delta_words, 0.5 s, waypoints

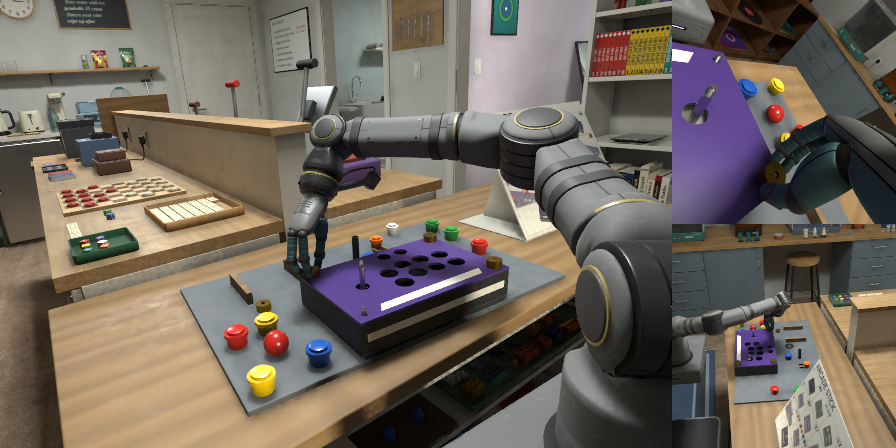R -57 277 627, 1 100 0, -56 1 -83, 19, tips 12 23 104, 20 54 106, 6 55 105. Base. Camera 358, -2 31 95, 100 6 0

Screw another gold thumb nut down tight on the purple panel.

R left 1 up 1 cw 68 tipleft 1 close 15t502509497i499495498m500496498 B500500500
